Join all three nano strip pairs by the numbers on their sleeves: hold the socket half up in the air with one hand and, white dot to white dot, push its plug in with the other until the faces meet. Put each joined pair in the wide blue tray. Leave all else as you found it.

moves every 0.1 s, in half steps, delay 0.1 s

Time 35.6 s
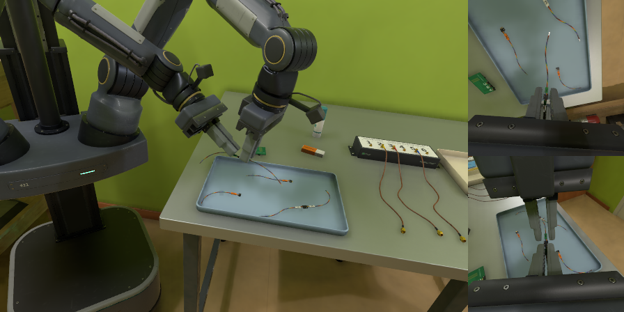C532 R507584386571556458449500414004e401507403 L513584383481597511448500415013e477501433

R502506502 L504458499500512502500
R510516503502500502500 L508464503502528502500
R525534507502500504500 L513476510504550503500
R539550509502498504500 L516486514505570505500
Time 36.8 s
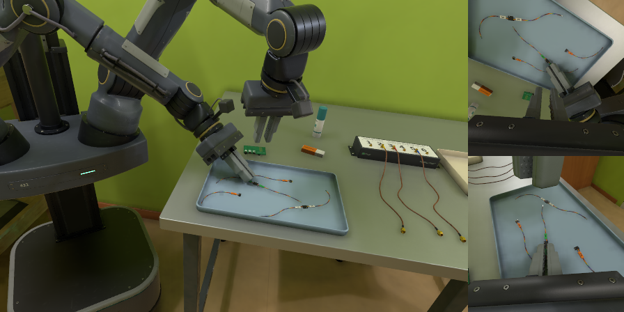C532 R517602388570560460451500413004e413521403 L520575387493595529402500478013e478502431

hold
hold
R498498500500500500510
R498498500500500500509
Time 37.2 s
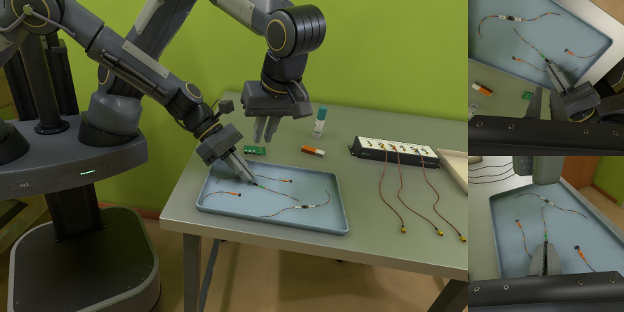C532 R517603388569560460451500413004e413522403 L520575386493595530402500478013e478502431

hold
hold
hold
hold
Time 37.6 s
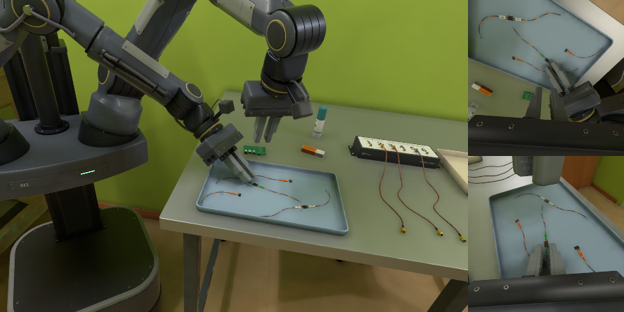C532 R517603388569560460451500413013e413522403 L520575386493595530402500478013e478502431

R496496502
R494490503
R491480505e491488505 L498498500500502500500
R487464506e484478502 L500500502500510500500
R481456506500498500500e477468497 L505506505502524500500
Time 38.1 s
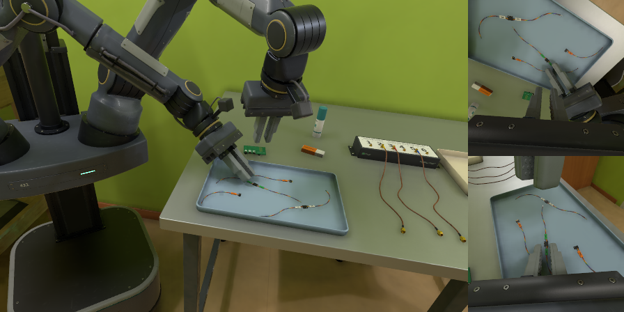C532 R517601388569560460450500413013e412520403 L520575386493595530402500478013e478502431

R474460501500494500500 L509512509504544499500
R469470494500488498500 L515518510506562499500
R462484483498482496500 L518520512508576497500
R457496475498478496500 L520522512508582497500
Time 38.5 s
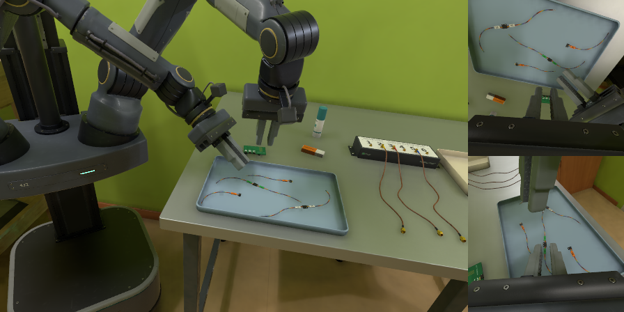C532 R512593388571560463454500411013e406513402 L522578388502594533400500506013e478502431

R452506472500476498500e470472470 L519522510508582497500
R452508472500476498500e471480429 L519522510505580495500
R452508472499478496500 L519522508505582493500
R461504477499480496500 L517520508505582493500
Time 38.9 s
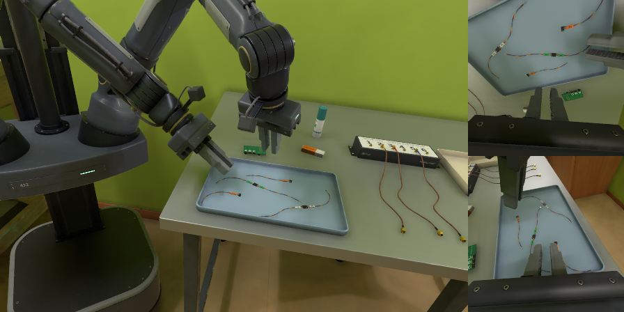C532 R503594383578558475469500405013e400507395 L527583390523592530420500561013e477500436

R472500483500484498500 L517522508505582493500
R483498490498490498500 L515524508503582492500
R492498499500494498500 L513520508501576492500
L511516507501568494500
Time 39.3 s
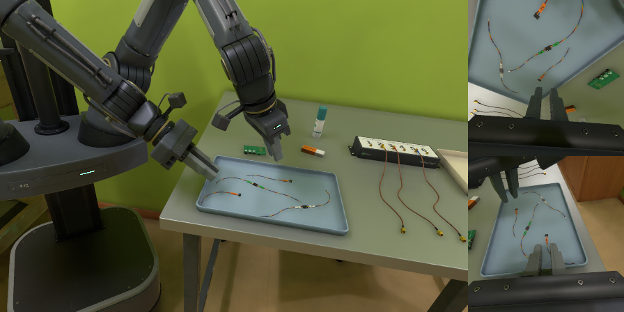C532 R497595379581556483480500402013e395506380 L531588391541590514467500594013e475497444

R498500498500500500500 L506512503499550496500
L502506502499532496500
L500502502500514498500
hold
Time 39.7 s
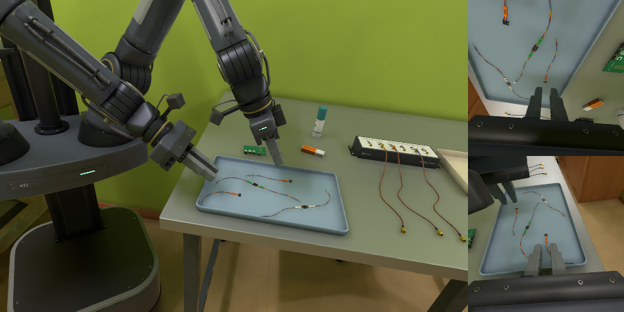C532 R497595379581556484481500402013e395506378 L533591392547588498504500600013e473496450

hold
hold
R506504499 L502508502
R518510498 L508518501
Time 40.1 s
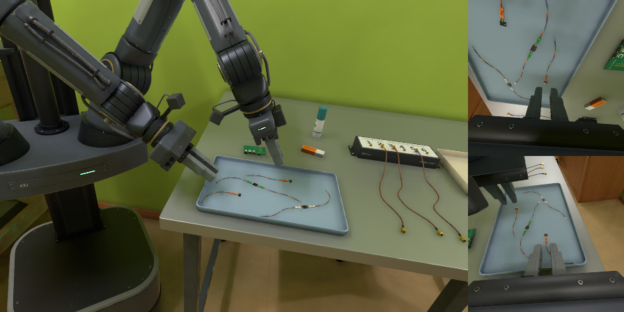C532 R497595379581556484481500402013e395506378 L533591392547588497506500600013e473495450

R530520494 L516530500
R535522493 L520536497500502500500
R533522494500502500500 L520536499
R530518496 L516532500e527518489
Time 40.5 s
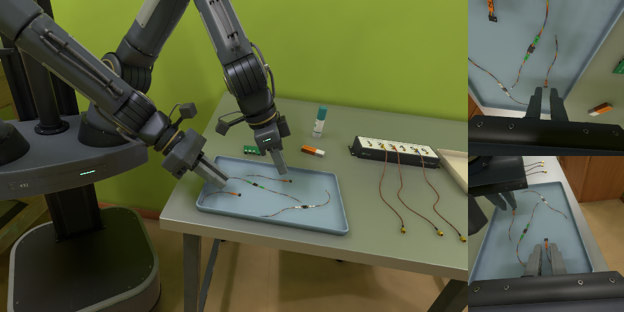C532 R504599377581556484481500402013e400511378 L537598392546589497506500600013e476498447

R522514497 L510522501
R514510496 L508516499
R506506497 L502508500
R500504500 L498504500
